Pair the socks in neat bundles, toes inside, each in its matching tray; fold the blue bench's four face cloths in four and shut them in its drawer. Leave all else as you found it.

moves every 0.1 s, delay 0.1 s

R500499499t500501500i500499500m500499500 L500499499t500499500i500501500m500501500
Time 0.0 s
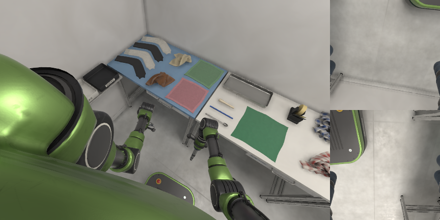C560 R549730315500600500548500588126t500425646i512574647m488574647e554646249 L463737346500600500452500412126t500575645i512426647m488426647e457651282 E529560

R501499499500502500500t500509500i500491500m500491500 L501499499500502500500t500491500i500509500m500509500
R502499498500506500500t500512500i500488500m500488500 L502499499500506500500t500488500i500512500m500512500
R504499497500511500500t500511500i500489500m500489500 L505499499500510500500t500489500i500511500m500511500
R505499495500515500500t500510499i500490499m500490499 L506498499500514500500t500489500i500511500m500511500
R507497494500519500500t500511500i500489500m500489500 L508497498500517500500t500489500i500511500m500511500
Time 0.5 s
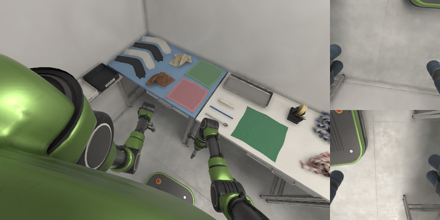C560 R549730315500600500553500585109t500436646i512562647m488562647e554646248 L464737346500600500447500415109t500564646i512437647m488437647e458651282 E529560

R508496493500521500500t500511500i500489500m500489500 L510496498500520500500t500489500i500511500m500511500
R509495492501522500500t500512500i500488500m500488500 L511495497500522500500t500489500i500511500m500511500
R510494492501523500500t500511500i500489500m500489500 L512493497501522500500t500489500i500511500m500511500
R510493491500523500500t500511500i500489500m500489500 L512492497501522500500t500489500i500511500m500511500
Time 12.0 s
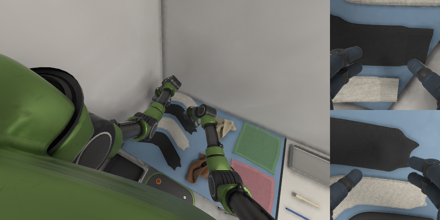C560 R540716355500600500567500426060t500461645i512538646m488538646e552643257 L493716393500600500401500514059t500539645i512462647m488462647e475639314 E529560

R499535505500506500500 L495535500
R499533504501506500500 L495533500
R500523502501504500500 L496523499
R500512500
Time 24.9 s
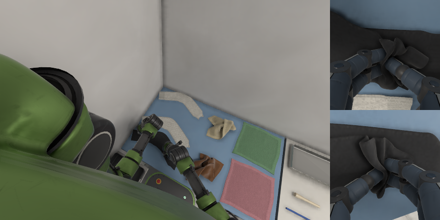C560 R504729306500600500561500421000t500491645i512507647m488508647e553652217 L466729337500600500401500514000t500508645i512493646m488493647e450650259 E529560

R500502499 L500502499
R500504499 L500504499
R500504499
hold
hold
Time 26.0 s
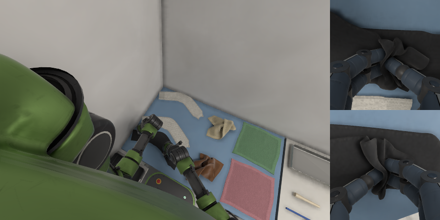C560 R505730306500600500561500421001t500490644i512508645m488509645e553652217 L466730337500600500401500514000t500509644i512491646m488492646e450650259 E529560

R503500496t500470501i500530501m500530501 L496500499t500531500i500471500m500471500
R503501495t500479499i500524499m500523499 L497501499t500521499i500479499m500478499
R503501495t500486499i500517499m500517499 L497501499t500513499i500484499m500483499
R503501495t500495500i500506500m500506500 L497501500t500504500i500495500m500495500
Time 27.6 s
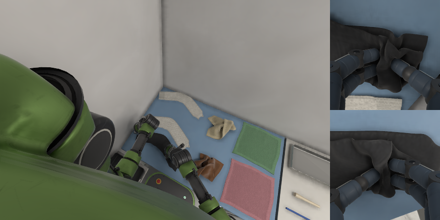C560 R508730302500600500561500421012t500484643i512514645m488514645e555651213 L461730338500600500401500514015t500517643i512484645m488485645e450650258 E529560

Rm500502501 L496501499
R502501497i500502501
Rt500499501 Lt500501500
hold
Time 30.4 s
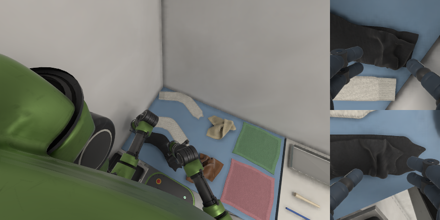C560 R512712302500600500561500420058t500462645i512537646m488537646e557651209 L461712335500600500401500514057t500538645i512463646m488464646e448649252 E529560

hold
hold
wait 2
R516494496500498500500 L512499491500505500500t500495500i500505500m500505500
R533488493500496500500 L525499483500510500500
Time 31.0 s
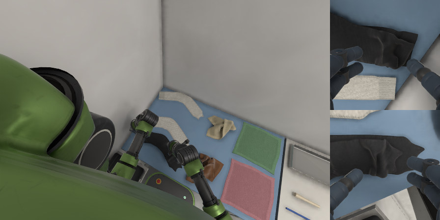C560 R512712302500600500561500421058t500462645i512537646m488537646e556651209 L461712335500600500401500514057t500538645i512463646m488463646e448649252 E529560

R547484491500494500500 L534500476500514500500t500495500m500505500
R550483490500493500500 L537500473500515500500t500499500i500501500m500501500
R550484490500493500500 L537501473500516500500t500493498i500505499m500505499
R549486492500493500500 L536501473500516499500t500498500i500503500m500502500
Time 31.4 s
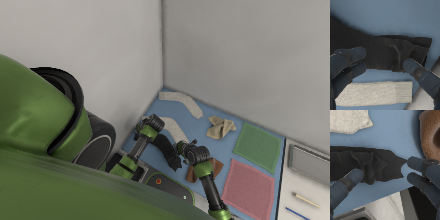C560 R524708300500600500565500424058t500462645i512537646m488537646e556650203 L470712329500600500404500526048t500533646i512467646m488468646e443648251 E529560

R547489492500493500500 L535502473500516499500t500495499i500504500m500504500
R546491493500494499500 L534502474500516499500t500502501i500500501m500500501
R544494493500495499500 L534502474500516500500
R544495494500496499500 L534502473500516500500
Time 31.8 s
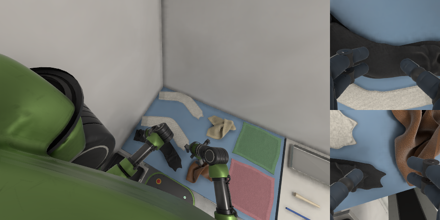C560 R540704297499600500571501429058t500462645i512537646m488537646e552649198 L482712320500600500410500544041t500529645i512471646m488471646e436647253 E529560

R543497494500496499500 L535503472499515500500t500501500
R542497494500496500500 L536505470499515499500
R541498494 L538508468499515499500
R540498495500497500500 L538511466499515499500
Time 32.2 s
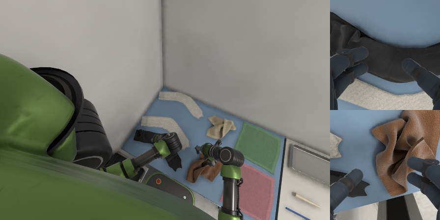C560 R554702295500600500574501433058t500462645i512537646m488537646e548649199 L493713311499600500419499559044t500531645i512470647m488470647e433648259 E529560

R539498495500497499500 L536513467500514499500
R538498496500497499500 L533514470500514500500
R537499496499497499500 L526516475499514500500
R534499496499497499500 L519516482499514500500
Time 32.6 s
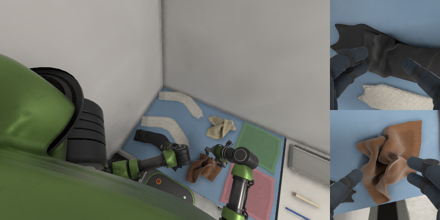C560 R567702294500600501576501435058t500462645i512537646m488537646e545650203 L505717301500600501430499571044t500531645i512470647m488470647e435649267 E529560

R524499497 L510517489499510499500
R513499498 L505517494
L501517497
R500500500500500500500 L500517499
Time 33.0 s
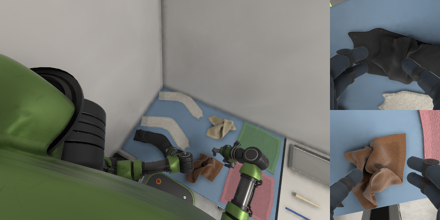C560 R576702293500600500578500437058t500462645i512537646m488537646e545651208 L510723296500600500439500579044t500531645i512470647m488470647e437650269 E529560

L499514500
L500511500
L499508500
L500506499
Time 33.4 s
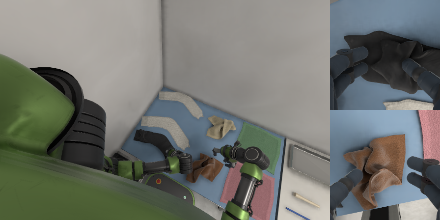C560 R576702293500600500578500437058t500462645i512537646m488537646e546651208 L510728296500600500439500580044t500531645i512470647m488470647e438650269 E529560

L499506499
L499506499
hold
R500499499
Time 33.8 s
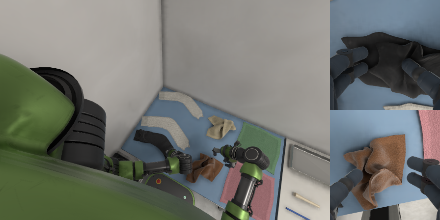C560 R576702293500600500578500437058t500462645i512537646m488537646e546651208 L510730296500600500439500580044t500531645i512470647m488470647e439650269 E529560

hold
Lt500500501
hold
hold
Lt500501501
hold
R499500501 Lt500501501
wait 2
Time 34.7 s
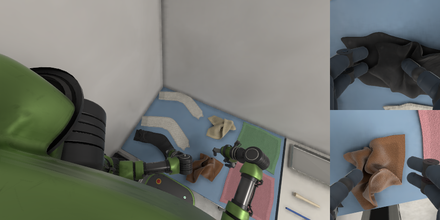C560 R576702293500600500578500437058t500462645i512537646m488537646e546651208 L510730296500600501439499580043t500531645i512470647m488470647e439650270 E529560

R499499500
hold
Lt500502501
hold
Lt500495501i500506500m500506500
L498503501t500495500
Lt500495500
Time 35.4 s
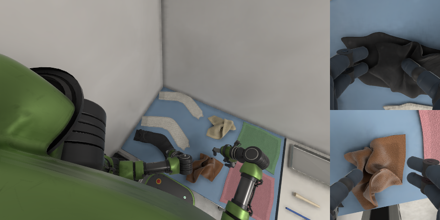C560 R576702293500600500578500437058t500462645i512537646m488537646e546651208 L510730296500600501439499580042t500530646i512471647m488471647e439650270 E529560

L498503501t500500499i500506500m500506500
L498503501t500501500i500506500m500506500
L498503501i500506500m500506500
L497503502i500506500m500506500
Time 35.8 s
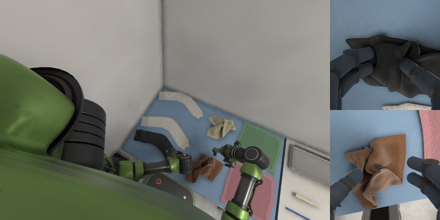C560 R576702293500600500578500437058t500462645i512537646m488537646e546651208 L510730297500600501439499580032t500528645i512478647m488478647e439650269 E529560

Li500506500m500506500
L497503502i500506500m500506500
L497503502i500506500m500506500
L497503502i500506500m500506500
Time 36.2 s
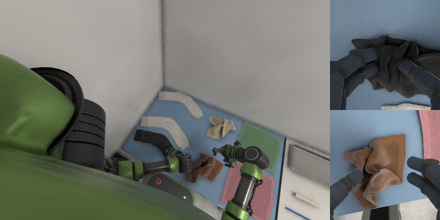C560 R576702294500600500578500437058t500462645i512537646m488537646e546651209 L509730298500600500439500580024t500526645i512485647m488485647e439650269 E529560

L496503502i500506500m500506500
L496503502i500506500m500506500
L496503502i500506500m500506500
L497503502i500506500m500506500
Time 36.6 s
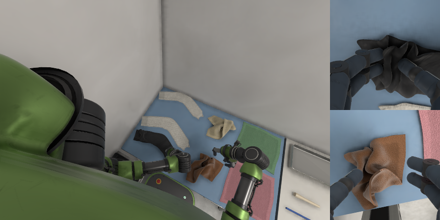C560 R576702294500600500578500437058t500462645i512537646m488537646e546651208 L509730298500600500439500580017t500526645i512491647m488491647e438650269 E529560

L497503502i500506499m500506499
L497503502t500496500i500505498m500505498
Lt500483495i500513493m500513493
Lt500473489i500520488m500520488
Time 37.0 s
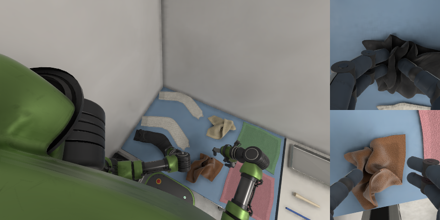C560 R576702294500600500578500437058t500462645i512537646m488537646e546651208 L508730299500600500439500580010t500525644i512498647m488498647e438650269 E529560

Lt500472486i500521487m500521487
L499501499t500475488
Lm500518489
Lt500477489
hold
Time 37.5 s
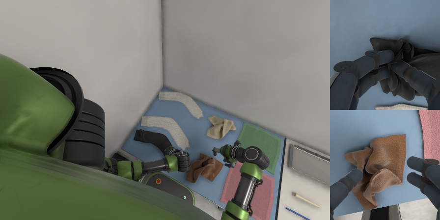C560 R576702293500600500578500437058t500462645i512537646m488537646e546651208 L508730299500600500440500580000t500516642i512503644m488503643e438650268 E529560

hold
L499494500
L497488502500499500500
L496483505
L494480508500498500500
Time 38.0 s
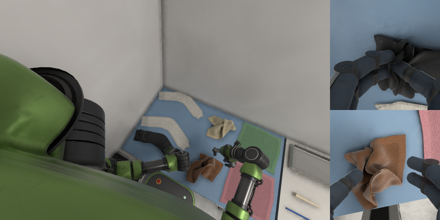C560 R576702293500600500578500437058t500462645i512537646m488537646e546651208 L508728299500600500439500579000t500516642i512503644m488503643e437650268 E529560

L492479511500498500500i500518489m500519489
L490479513500497500500
L487479517500496500500
L487479519500495500500i500518489
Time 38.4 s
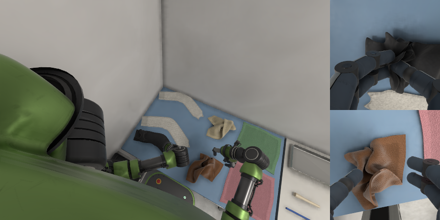C560 R576702293500600500578500437058t500462645i512537646m488537646e546651208 L505722303500600500437500578000t500516642i512504644m488503644e435649266 E529560

L489485515t500477489
hold
hold
L499499500
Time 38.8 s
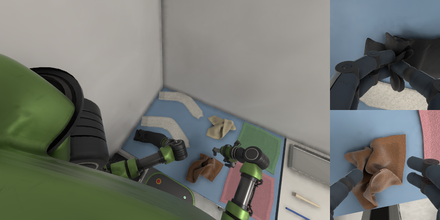C560 R576702293500600500578500437058t500462645i512537646m488537646e546651208 L502717308500600499434501575000t500516642i512504644m488503644e434649263 E529560

hold
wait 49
L495496508500498500500
L490494517500495500500
L485493525501493500500
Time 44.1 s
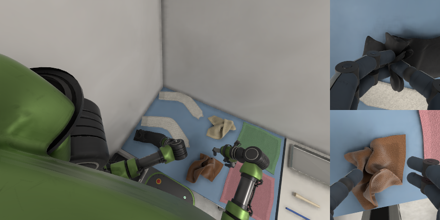C560 R576702293500600500578500437058t500462645i512537646m488537646e546651208 L501717309500600500434501575000t500516642i512504644m488503644e434649263 E529560

L483495528501492500500
L480500529501491500500
L479505530500490501500
L478511529500490501500
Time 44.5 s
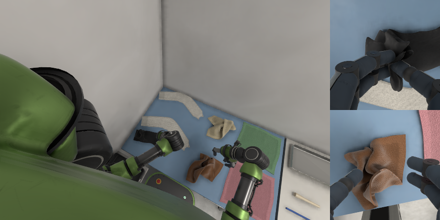C560 R576702293500600500578500437058t500462645i512537646m488537646e546651208 L496716318501600500427501568000t500516642i512504644m488503644e436649260 E529560

L479514527500490500500
L482515522501492500500
L485514517501493500500
L487514512501495501500
